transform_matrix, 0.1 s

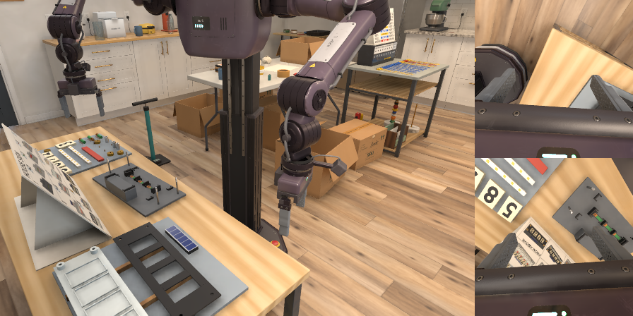R 320 -424 248, 0 1 -100, -45 89 1, 109. L 499 379 156, 0 0 -100, 100 -7 0, 110. Base. Camera 1108 502 618, -82 -35 -46, -39 92 -1
right matrix: -0.892 -0.451 -0.004 0.320 -0.451 0.892 0.005 -0.424 0.001 0.007 -1.000 0.248; gripper: 0.109
left matrix: 0.071 0.997 0.001 0.499 0.997 -0.071 -0.002 0.379 -0.001 0.002 -1.000 0.156; gripper: 0.110
base: 0.000 0.000 0.000

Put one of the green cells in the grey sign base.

right matrix: -0.697 -0.717 -0.002 0.304 -0.717 0.697 -0.003 -0.480 0.003 -0.001 -1.000 0.215; gripper: 0.070
left matrix: 0.071 0.997 0.001 0.499 0.997 -0.071 -0.001 0.378 -0.001 0.002 -1.000 0.157
